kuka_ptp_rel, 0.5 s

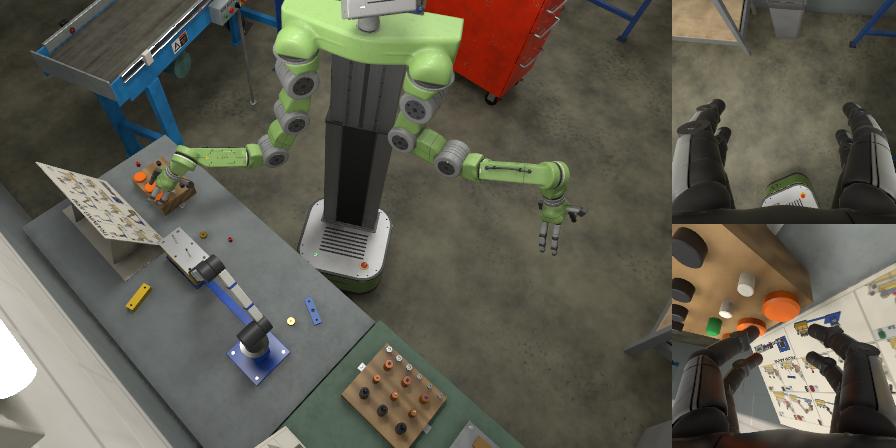R joints 54 9 7 97 140 90 83, 357 -678 110, 17 -62 -77, 96 26 0, 53, tips 18 -34 147, 18 35 147, -18 35 147, -18 -35 146. L joints 70 -8 81 48 36 -111 120, 270 718 261, 17 47 -87, 91 -42 -5, 126, tips 18 74 147, 18 -74 147, -18 -74 147, -18 74 147. Torso joints 749. Base. Camera 1137 137 1505, -50 -9 -86, -23 97 4

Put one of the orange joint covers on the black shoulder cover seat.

R: PTP_REL {A1 0.06, A2 -0.47, A3 -1.92, A4 -1.79, A5 1.33, A6 -5.62, A7 3.65}
R: GRIP(52.9)
